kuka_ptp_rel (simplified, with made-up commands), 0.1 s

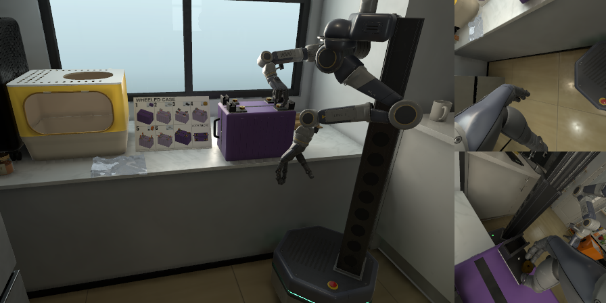R joints 35 78 -94 82 113 -97 -110, 385 -133 965, 1 0 -100, -93 36 0, 29, tips 15 25 125, 24 69 125, 6 69 125, -10 40 66, -22 39 60. L joints -13 -57 17 129 0 -63 -1, 128 305 812, -44 26 -86, -90 -4 44, 96, tips 15 12 123, 21 -106 124, 4 -106 125, -13 -107 122, -28 -104 102. Torso joints 638. Base. Camera -150 1357 1392, 44 -80 -41, -87 -50 3

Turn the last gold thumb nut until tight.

R: PTP_REL {A1 0.42, A2 -0.13, A3 0.09, A4 0.24, A5 0.00, A6 0.40, A7 0.78}
R: GRIP(20.2)
R: SET_middle({middle_x 0.0, middle_y -1.0, middle_z 0.0})
